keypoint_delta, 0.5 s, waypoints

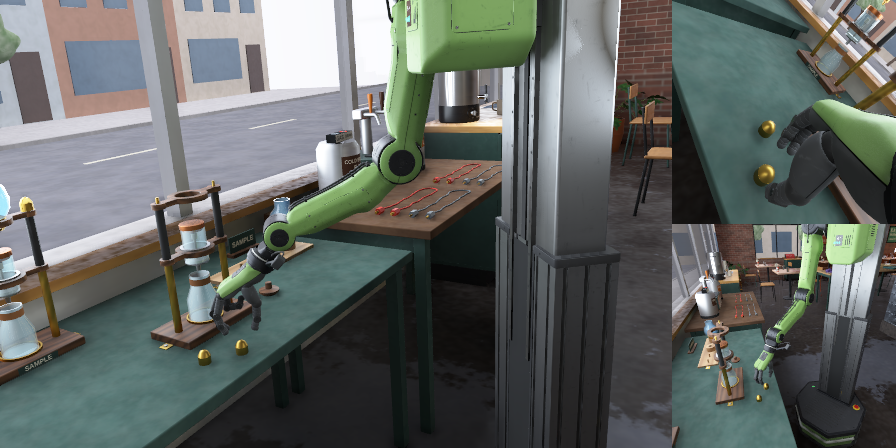R -244 532 1109, 0 100 0, -100 0 -5, 46, tips 15 16 124, 24 77 125, 6 77 126, -10 40 66. Base. Camera 595, -2 28 96, 100 7 0

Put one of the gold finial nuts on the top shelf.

R500548500502501499493500499t500500500i500500501m500500500r500500500 B500500500
